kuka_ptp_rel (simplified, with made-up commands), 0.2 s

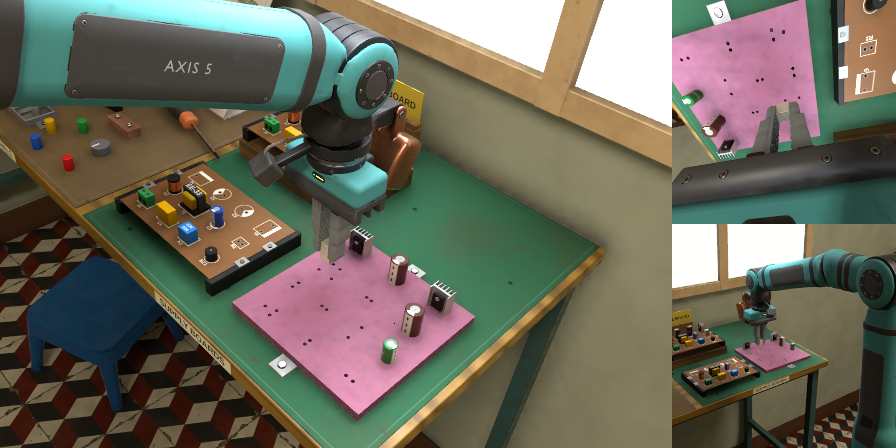R joints 1 -1 110 0 71 -3, 628 -13 63, 0 -1 -100, -3 100 -1, 14. Camera 219 -410 561, 56 53 -63, 73 -68 7

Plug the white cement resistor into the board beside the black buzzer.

PTP_REL {A1 -3.71, A2 -1.18, A3 1.22, A4 -0.01, A5 -0.04, A6 3.71}
GRIP(0.3)
